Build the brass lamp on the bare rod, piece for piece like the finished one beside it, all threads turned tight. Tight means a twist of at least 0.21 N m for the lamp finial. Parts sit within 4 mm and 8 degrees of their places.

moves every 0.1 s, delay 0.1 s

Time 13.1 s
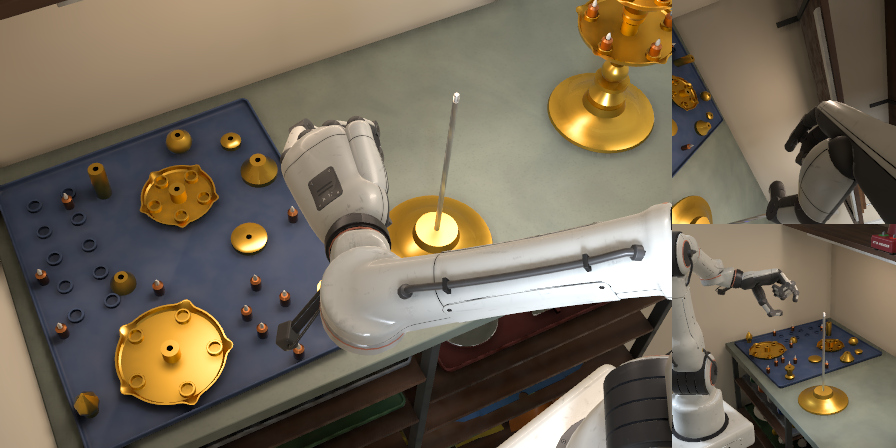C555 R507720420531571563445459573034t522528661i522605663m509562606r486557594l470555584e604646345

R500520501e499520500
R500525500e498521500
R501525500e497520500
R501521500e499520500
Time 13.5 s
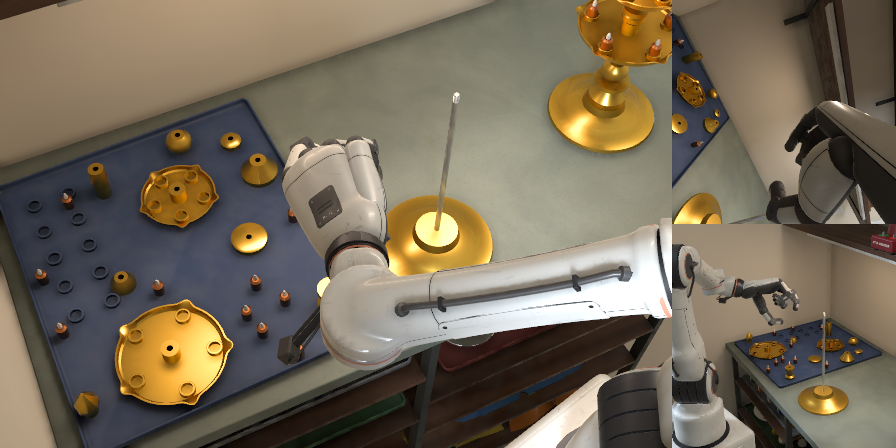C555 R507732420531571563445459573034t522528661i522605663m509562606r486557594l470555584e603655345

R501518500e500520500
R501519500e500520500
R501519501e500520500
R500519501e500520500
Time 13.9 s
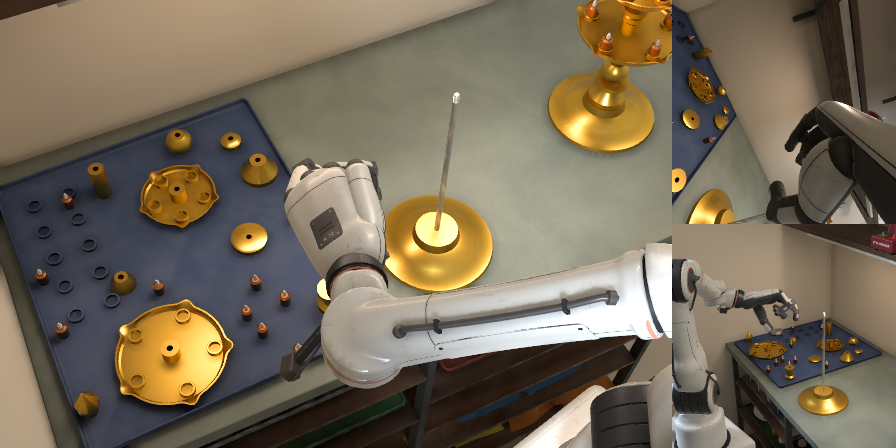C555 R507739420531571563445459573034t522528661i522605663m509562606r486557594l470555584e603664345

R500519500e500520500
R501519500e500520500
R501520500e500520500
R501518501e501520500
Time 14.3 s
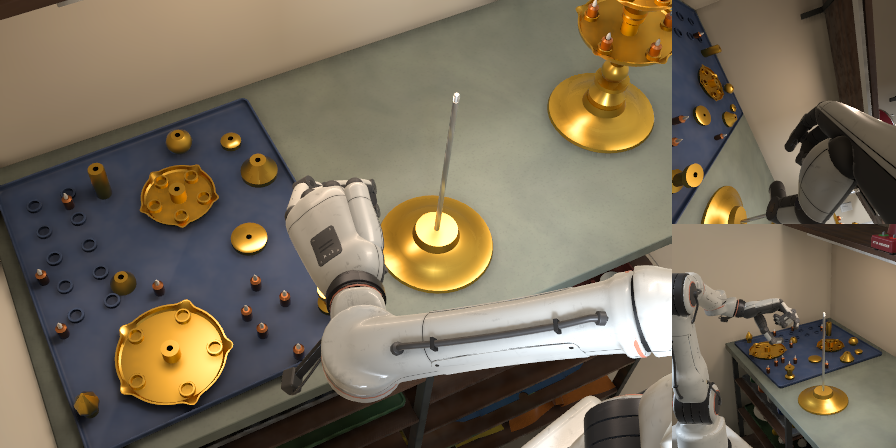C555 R507749420531571563445459573034t522528661i522605663m509562606r486557594l470555584e603673345

R501519500e500520500
R501519500e500520500
R500520500e500520500
R500517501e501521500
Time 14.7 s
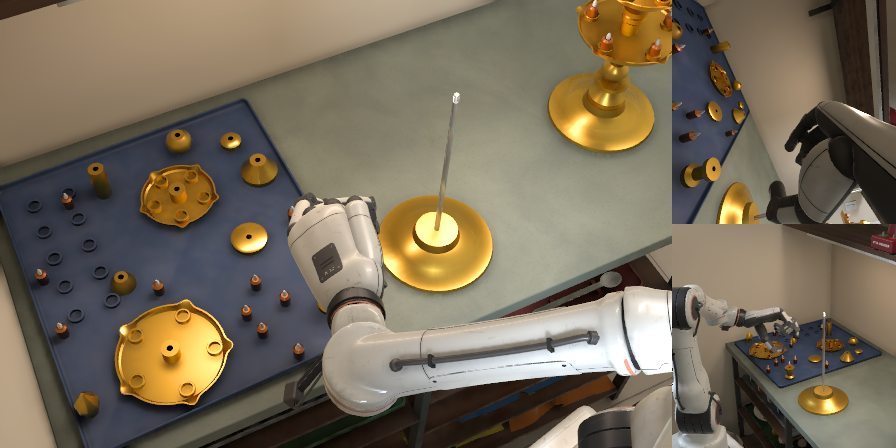C555 R507757420531571563445459573034t522528661i522605663m509562606r486557594l470555584e603682345

R501511501e503519500
R501504500e503510500
hold
R501500500
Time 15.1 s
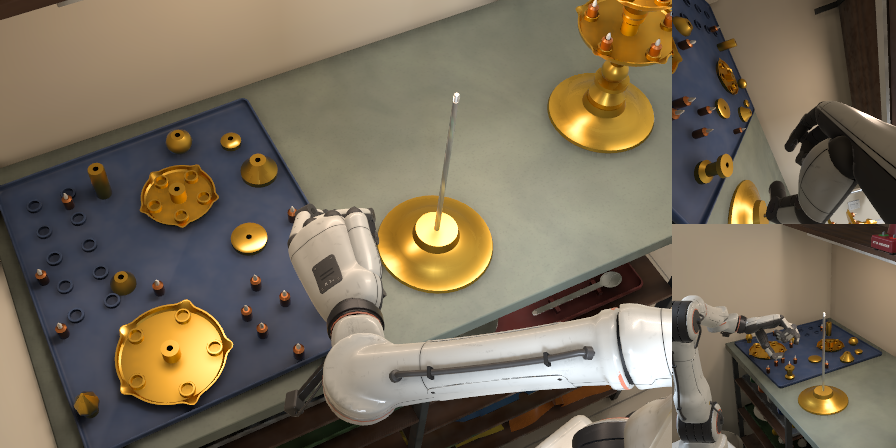C555 R506761420531571563445459573034t522528661i522605663m509562606r486557594l470555584e604686345

hold
hold
R497501510497501504500
R492503521494503508500
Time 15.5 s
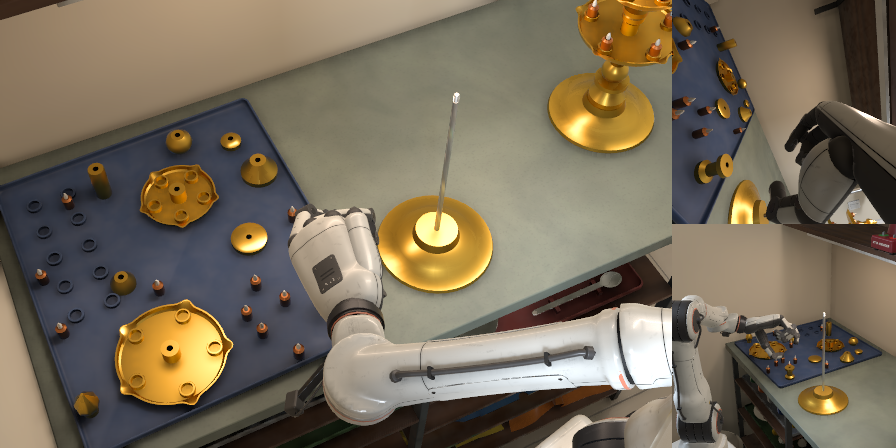C555 R506761420531571563445459573034t522528661i522605663m509562606r486557594l470555584e604686345

R489504530491504511500
R487504533490503513500
R487504535490503514500
R487504536490504514500
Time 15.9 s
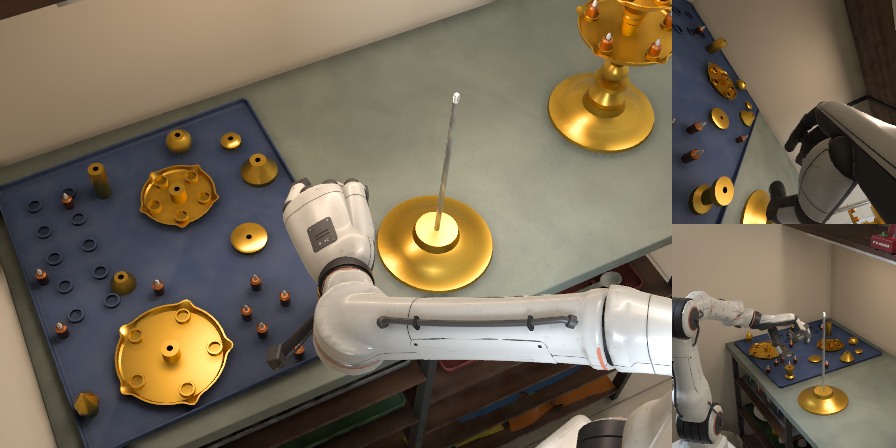C555 R501764433521584550456462582034t522528661i522605663m509562606r486557594l470555584e597686344

R487504537490504514500
R487504536491504514500
R488504536491504515500
R488505536491504515500
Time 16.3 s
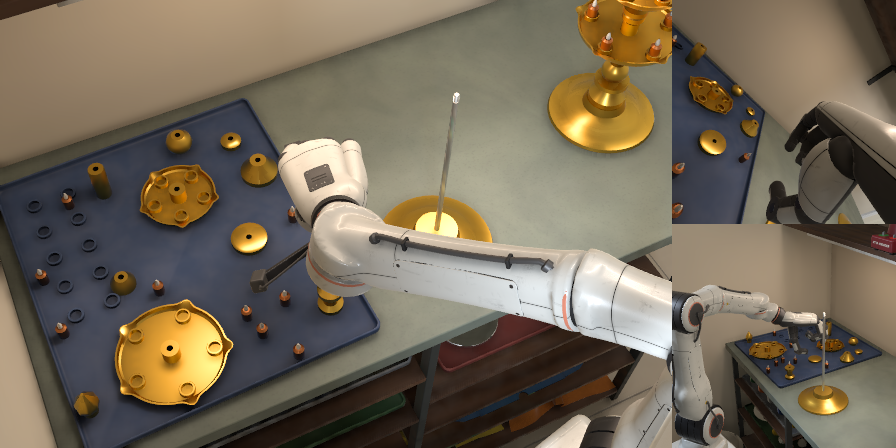C555 R494767448507594534469469590034t522528661i522605663m509562606r486557594l470555584e589685347

R488505536490504514500
R487505536490504514500
R487505537491504515500
R488506536491504514500
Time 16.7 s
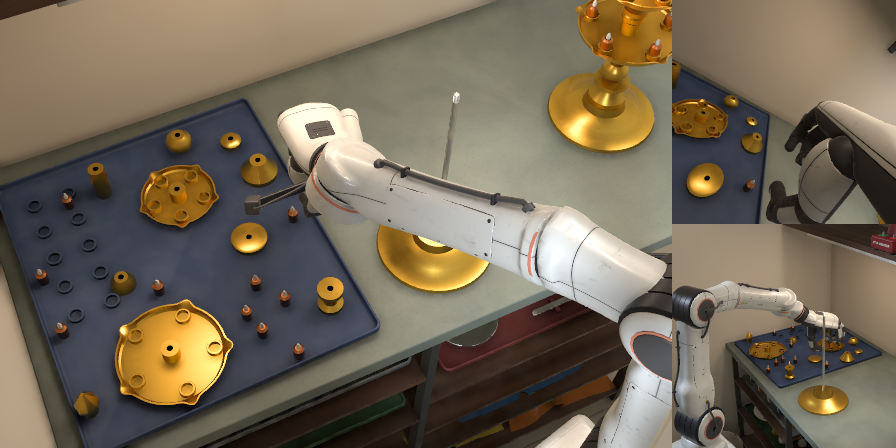C555 R486771464486598516482481596034t522528661i522605663m509562606r486557594l470555584e579686356

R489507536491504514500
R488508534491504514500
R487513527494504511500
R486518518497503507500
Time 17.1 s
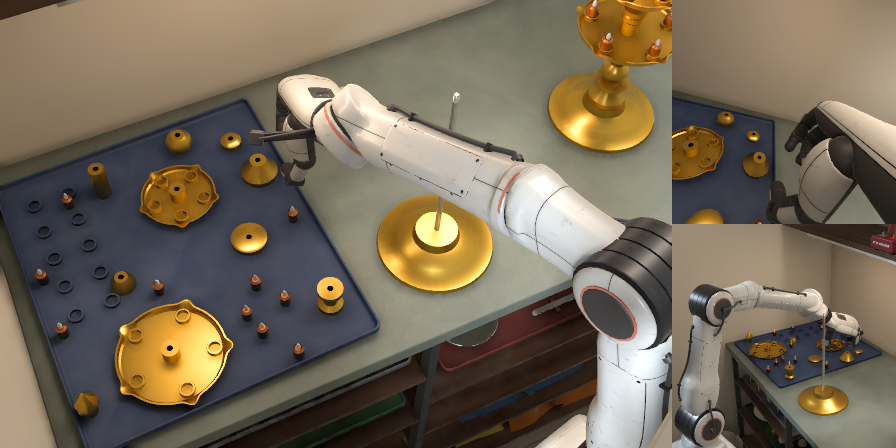C555 R480774477471596505489492599034t522528661i522605663m509562606r486557594l470555584e572689367

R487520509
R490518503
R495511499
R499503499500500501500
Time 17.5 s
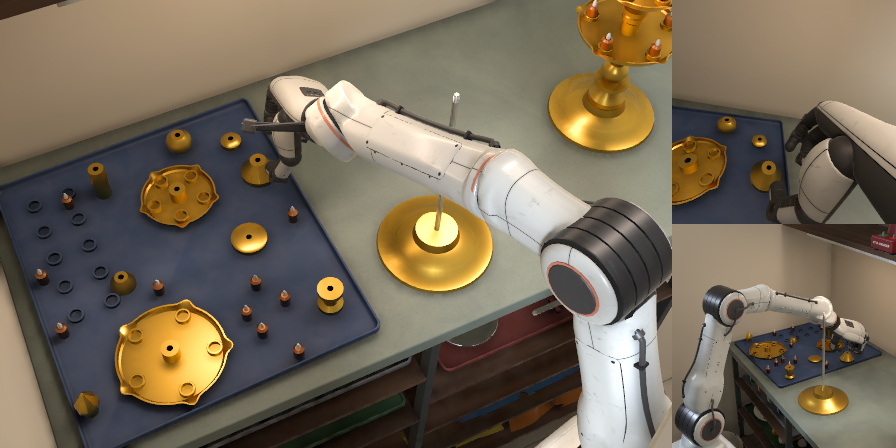C555 R475783480467594503491493599034t522528661i522605663m509562606r486557594l470555584e568691371

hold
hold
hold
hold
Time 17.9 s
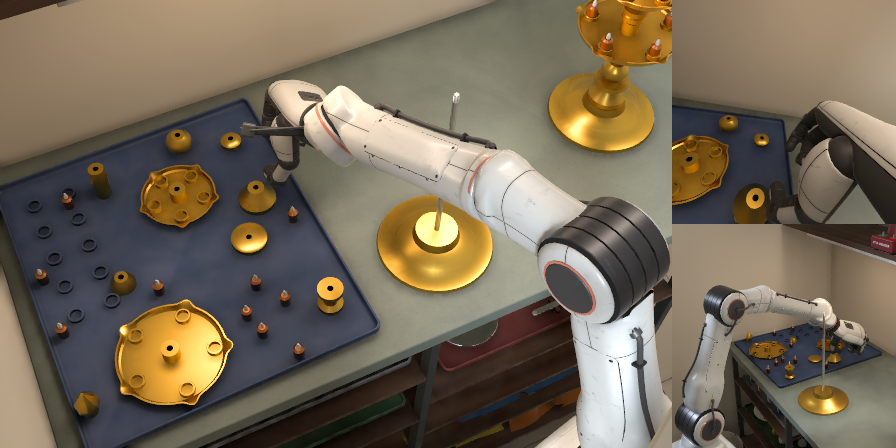C555 R475783480467594503491493599034t522528661i522605663m509562606r486557594l470555584e568691371

R501499499
hold
R501498499
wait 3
R500492495500495500500
R500486491501491500500
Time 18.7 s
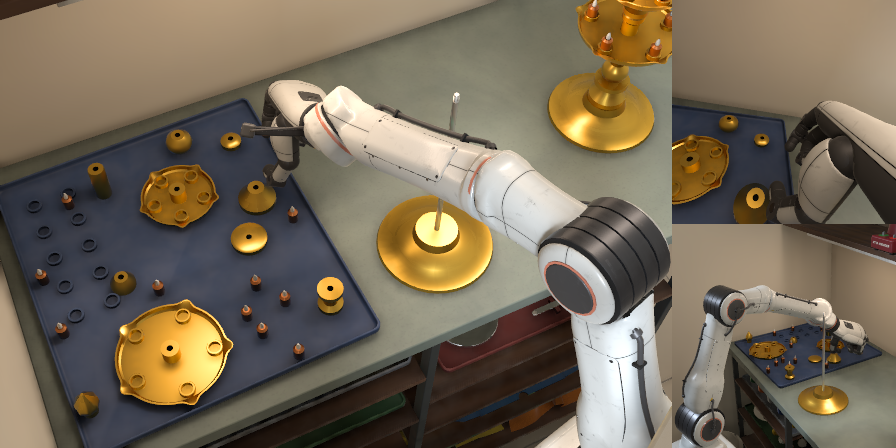C555 R474782479467594502488494599034t522528661i522605663m509562606r486557594l470555584e568691371

R501484488501490500500
R501489485500490500500
R500499484499490500500
R500507484499489500500
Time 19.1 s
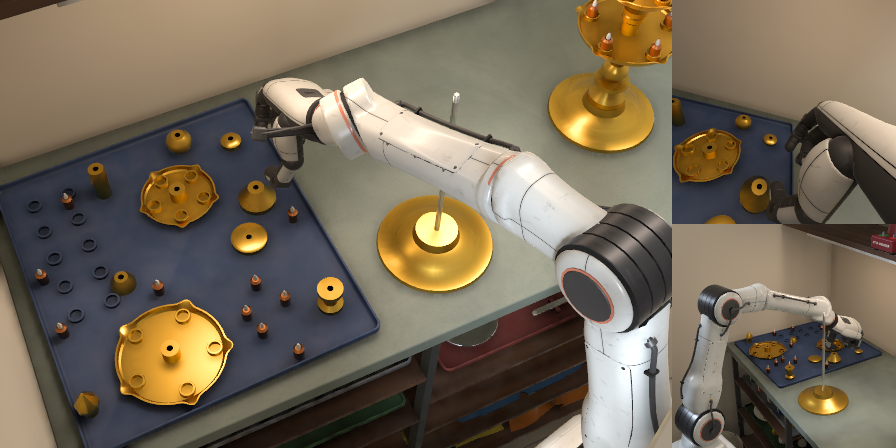C555 R474779472467594497471493595034t522528661i522605663m509562606r486557594l470555584e572689368

R501512487499490500500
R501512491500491501500
R501507496
hold
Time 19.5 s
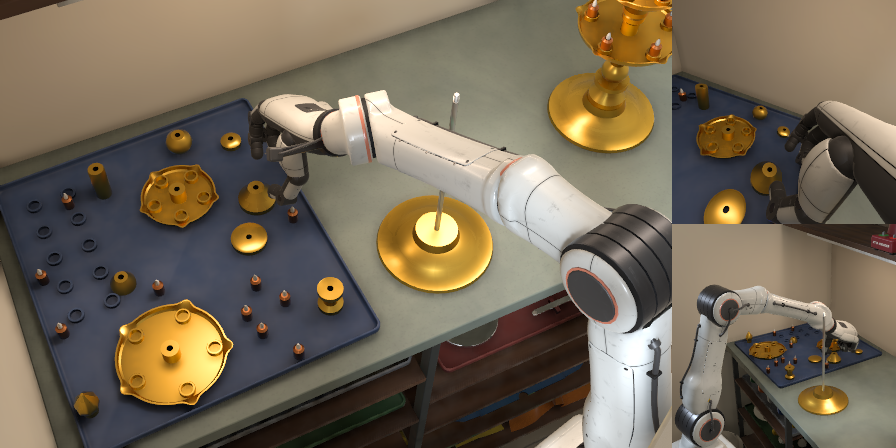C555 R474783469467594493461493592034t522528661i522605663m509562606r486557594l470555584e572689368

R501499499
hold
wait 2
R494506495500501500500
R488514491500502500500
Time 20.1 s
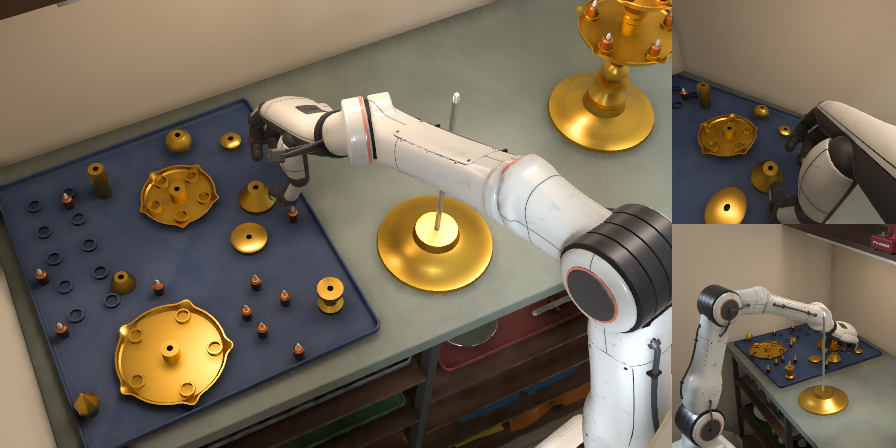C555 R473784468467594493462493592034t522528661i522605663m509562606r486557594l470555584e572690368

R488522491
R493523494
R497519498
R499513501
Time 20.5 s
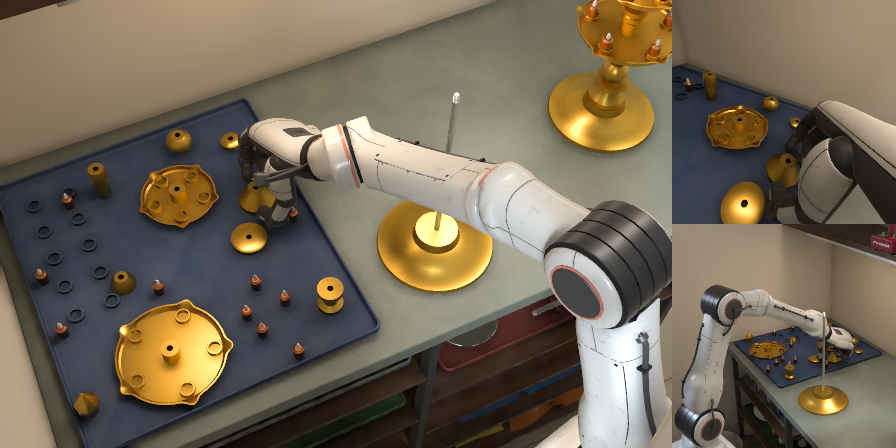C555 R469793465467594494463493593034t522528661i522605663m509562606r486557594l470555584e568691370

R500506502
hold
Rt499500501
Rt499500502
Rt498500502
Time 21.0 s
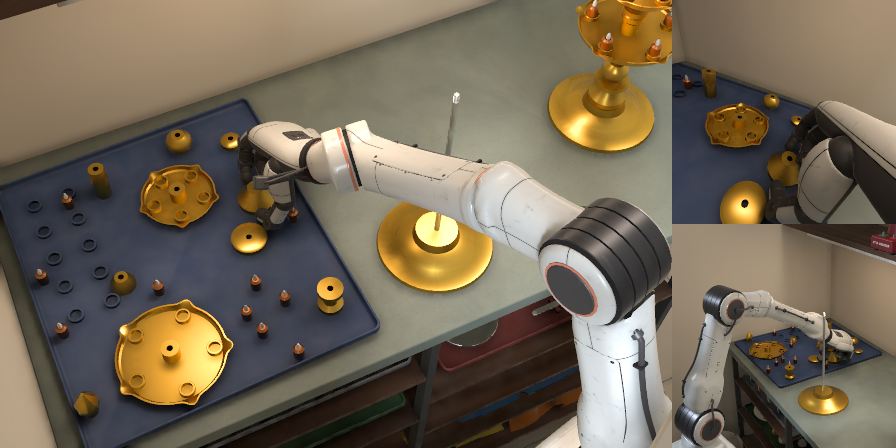C555 R469794466467594493463493593033t523529660i522605663m509562606r486557594l470555584e568691371

R501502499
R500501498t500502497i501498495
R500501498t501505494i502496493
Ri501496495
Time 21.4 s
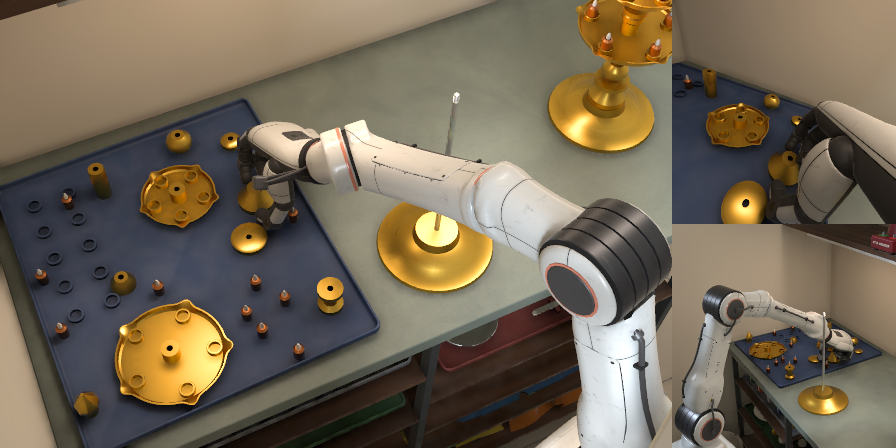C555 R469794465467594494463493593029t524532657i523603658m509562605r486557594l470555584e568691371

Rt499500501i500499500
Rt498504502i500493500m500500498r500501498l501500499
Rt499511500i502487498m500500495r500500496l501501496
Rt500516497i502484495r500500496
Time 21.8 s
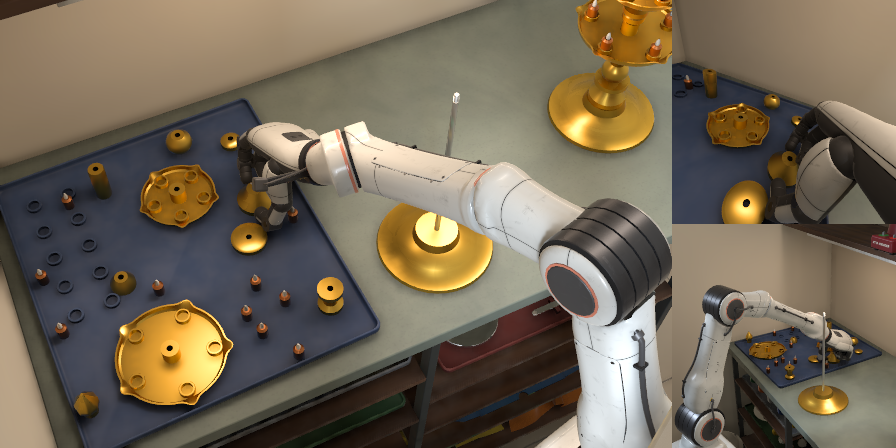C555 R469794465467594494463493593030t523531659i523602659m509562603r486557592l470556583e568691371

Rm500500495r500500496l501501496
Rt501516495i502483493m500500496r500500496l501501497
Ri503485494m500500496r500500496l501501497
Ri502486495m500500496r500501496l500501497
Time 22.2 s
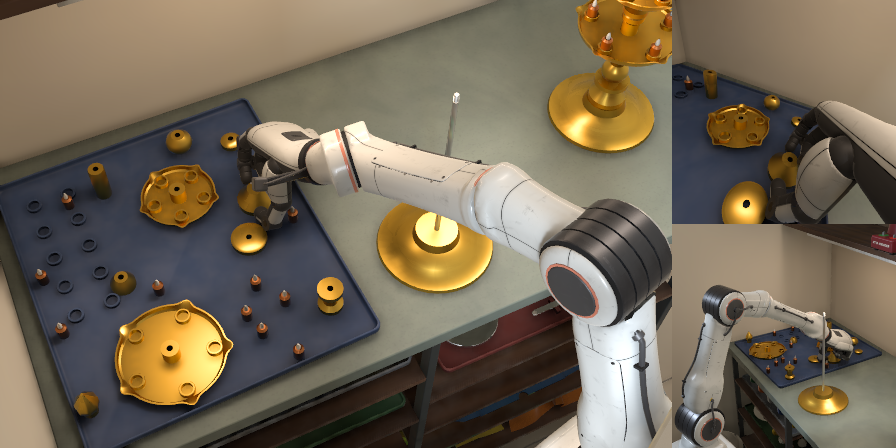C555 R469793465467594494463493592028t523531659i523600657m509562597r486557587l470557578e568691371

Rt501517494i502487496m501500496r500501496l500500497
Rm501500496r499501496l500501497
Rm500501496r499501496l500501497
hold
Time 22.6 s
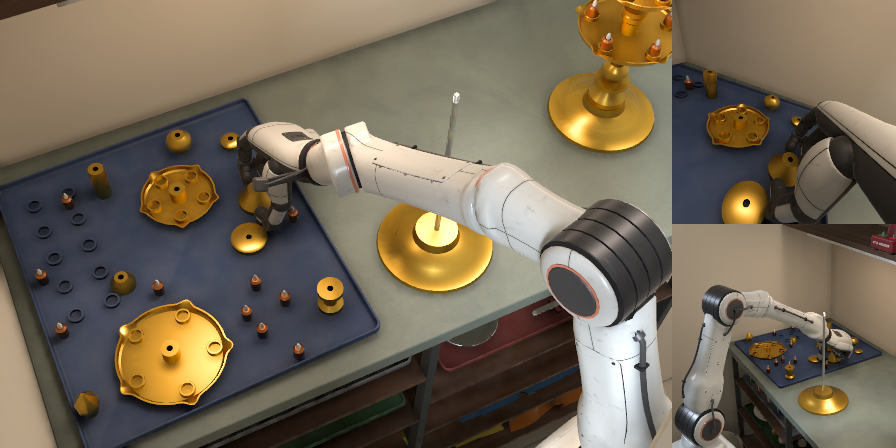C555 R469793465467594494463493592028t523531659i524600657m509562592r486558582l470559574e568691370

Rt501513496i501490497r500501499
Rt500504499i500497499m500500501r500500501l500500501
Rt500499501i500501500m501499502
Rt499499501
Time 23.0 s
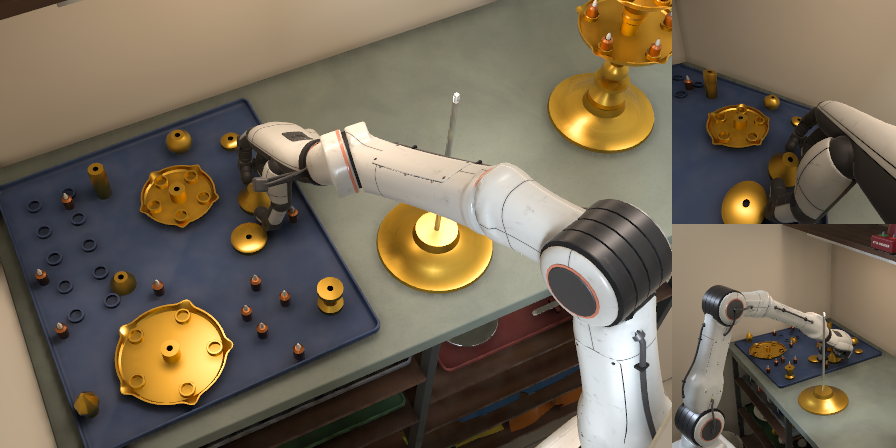C555 R469793465467594494463493593029t523531659i523600657m510562592r486558582l469559574e568691370

Rt498498504i500502501
Rt498497507i499503503
R501500500t499497506
Rt502496505
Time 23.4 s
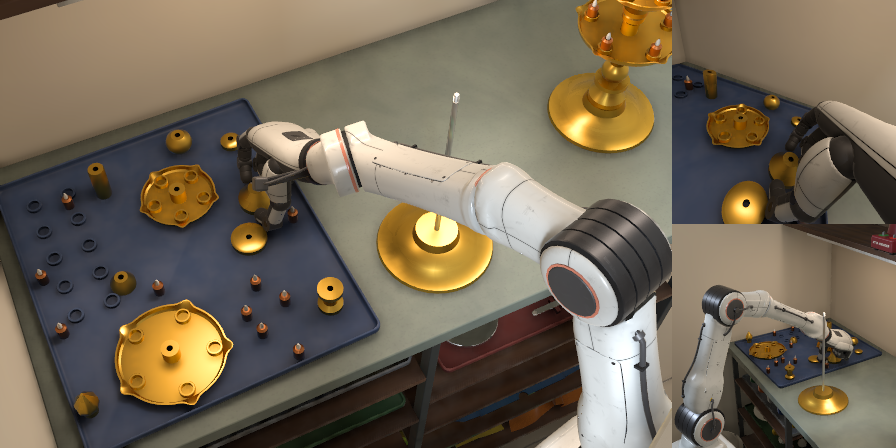C555 R469793466467594494463493593031t522530664i523604659m510562592r486558582l469559574e568691370

Rt501496503
R500504499t500496502
R500504498t499500496i501496497m499500513r500499512l501497511
Rt500503490i501494497
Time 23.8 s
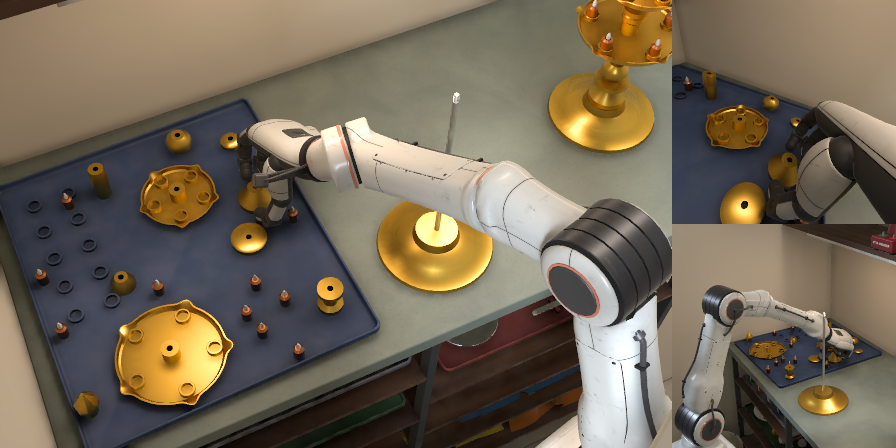C555 R469793466467594493463493592030t523531664i523603659m510561596r486557585l469557577e568691371

Rt501502490l501498508
R501500500t500500497i500501500
Rt499501503i500498499m500500499r500500499l500500499
Rm500500498r500500497l500500497
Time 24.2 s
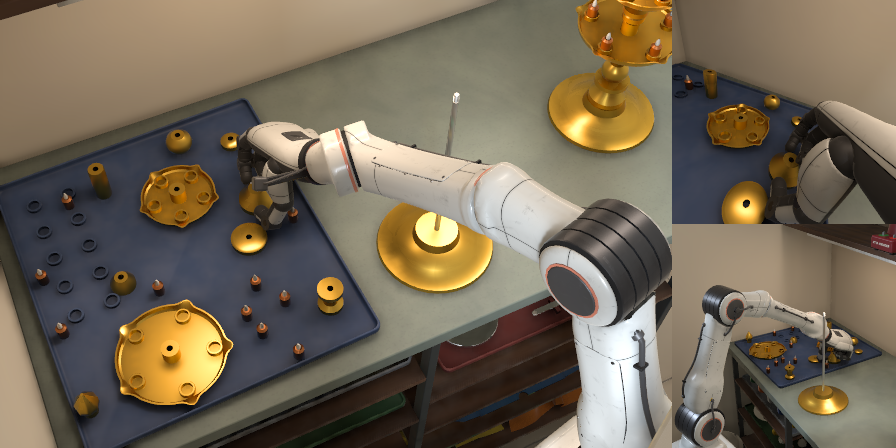C555 R469793466467594494463493593029t523531658i523601657m509562604r486557594l470556585e568691371

Rt500504500i501495498m500500496r500500496l501500496
Rt501505497m500500496r500501496l501501497
R501500499t501504497
Rt500504497l500501499
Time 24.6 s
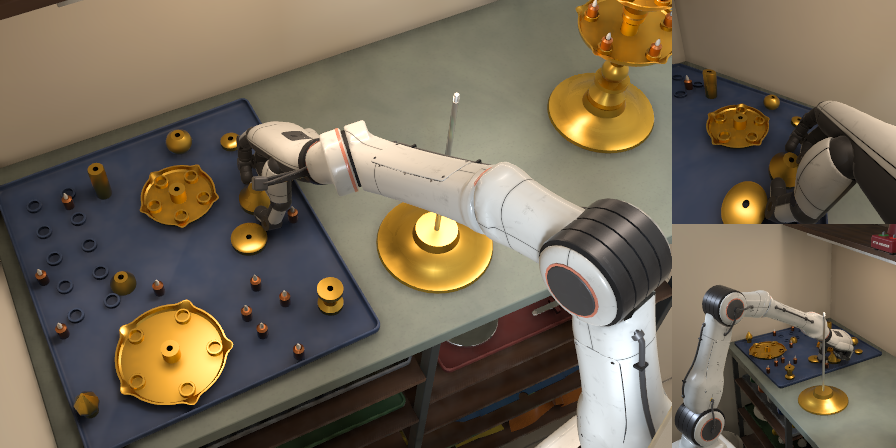C555 R469793466467594494463493593028t523531658i524599656m509562600r486558589l470557581e568691371

Rt500505498m500500499r500500499l500500499
Rt500506498i500495499m500500498r500500498l500500498
hold
Rt501508497i501494499m500500498r500501498
hold
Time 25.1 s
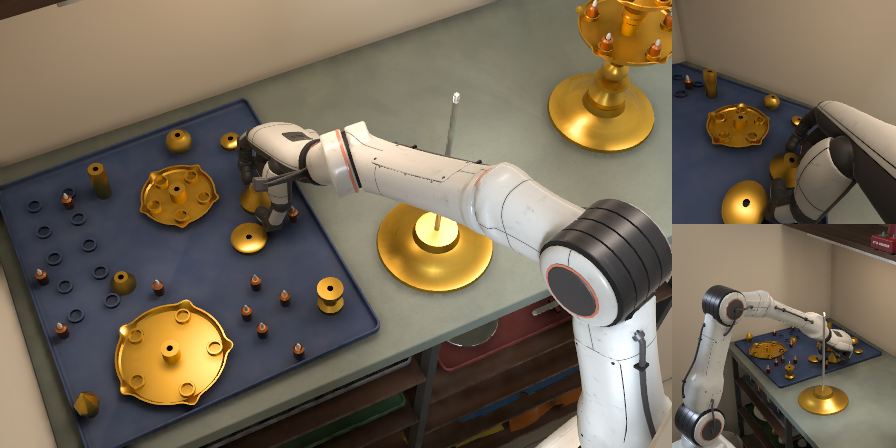C555 R469793465467594494463493593028t523531657i524599656m509562597r486558586l470557578e568691370

Rt501509497i501493499m500501498r499501498l500501499
hold
Rt501511497i501492498m500501498r500501498l500500498
Rt501511496i501491497l501500498
hold
Rt501513495i501490497m500500498r500500498
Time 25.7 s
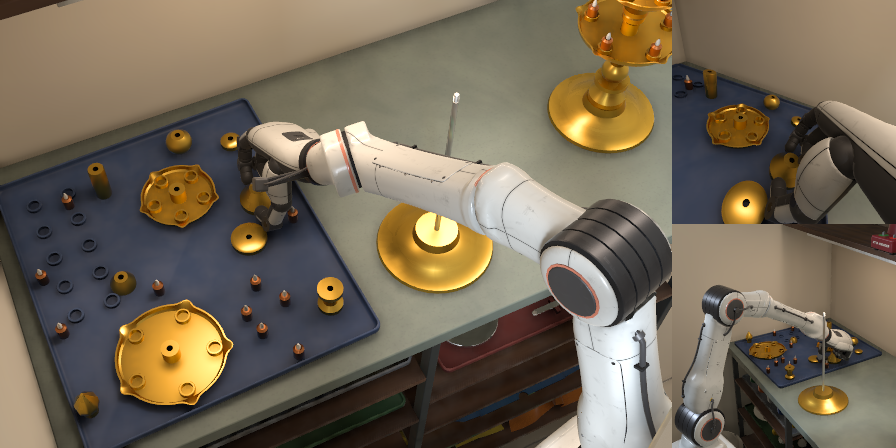C555 R469793465467594494463493593028t523531657i524599656m509563595r486559584l470557576e568691370

hold
R501498500t501514495i502489497m500500498r499501498l500501499
R501489500
R502477501t501515495i502488496m500500498l500501499
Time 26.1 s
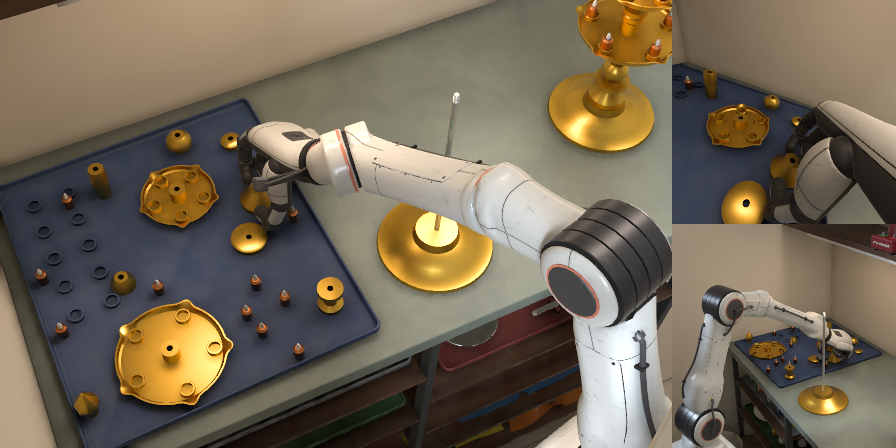C555 R469792465467594494463493593019t524538654i525593655m509563592r486560582l469558575e568691370

R506465504t501510496i501490497r500501499l500500499
R511458507500498500500t501506498i501493499
R518457511500497500500t500491503i499505504m500500503r500499502l501499502
R514473509t499495504i499502505m500499515r500496512l501497511
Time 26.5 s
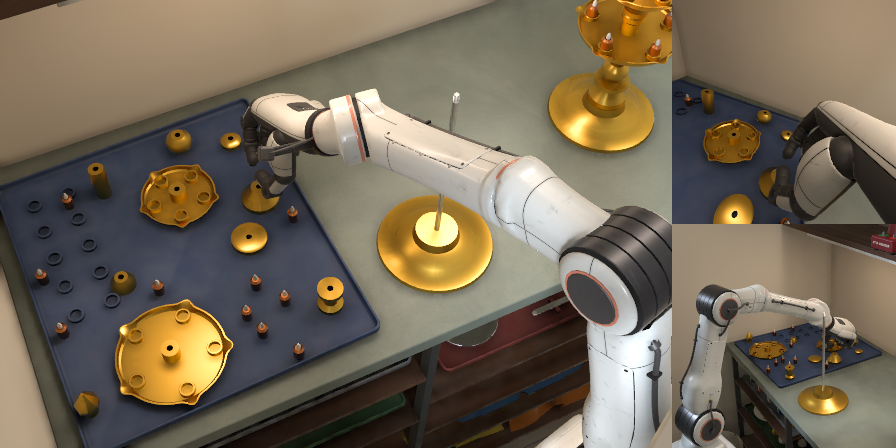C555 R473775469467594494461493592006t525547652i526584653m509563592r486560582l469558575e573689366

Rt499501503i499500503r500497512l501497510
Ri500496501
Rt500507500i500495500
Rt500505500i500495500
